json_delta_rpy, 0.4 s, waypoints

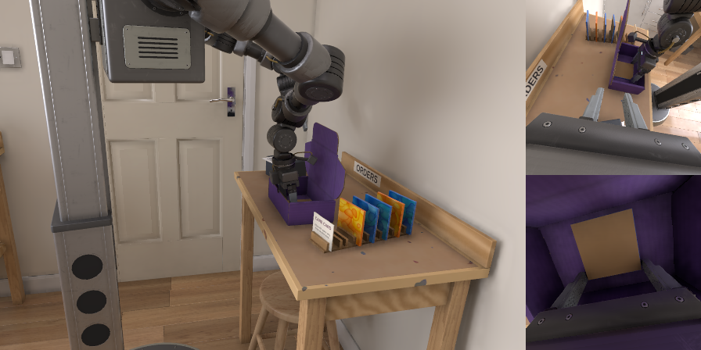R 443 35 818, 16 -2 -99, -16 -99 0, 99. L 574 239 1010, -13 -75 -65, -99 17 0, 35. Base. Camera -64 -917 1260, 38 87 -31, 92 -39 4

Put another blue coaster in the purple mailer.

{"right": {"position": {"x": -0.6, "y": -0.1, "z": 3.4}, "rotation": {"roll": 0.2, "pitch": 0.1, "yaw": 0.0}, "grip": 0.96}, "left": {"position": {"x": 0.0, "y": -0.3, "z": 0.1}}, "base": {"forward": 0.1, "left": 0.0, "turn_left": 0.0}}
